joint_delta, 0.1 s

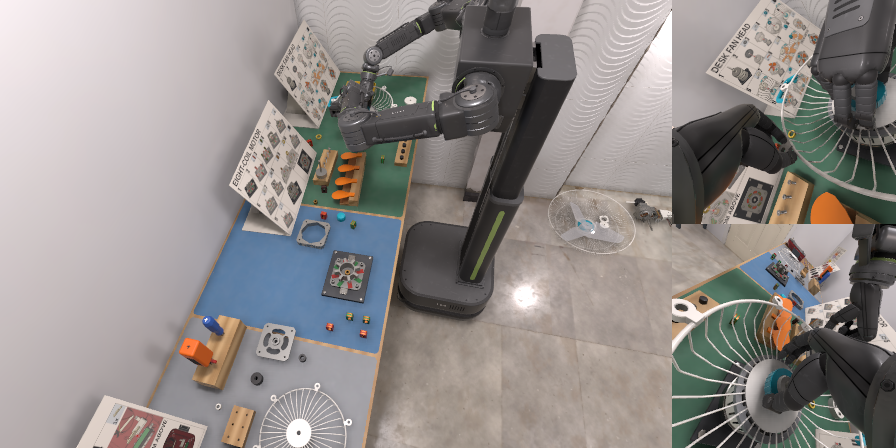R joints 42 62 -68 98 102 -48 -64, 442 -225 132, 2 5 -100, 17 98 5, 52, tips 12 5 104, 20 70 106, 5 70 105, -9 34 55, -18 33 50. L joints 72 5 -101 81 41 -51 59, 514 -129 159, 1 0 -100, -80 59 -1, 1, tips 14 -31 104, 13 -52 105, 6 -37 59, -9 -34 53, -18 -33 48. Torso joints 861. Base. Camera 158 983 1127, 22 -53 -82, -96 -25 -9

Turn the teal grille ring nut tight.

R510472488519472485520497t500503501i500500500m500500500r500500500l501500499 L501504500509496497504499t499495498i501506498m500500498r500500498l501500498 B500500500
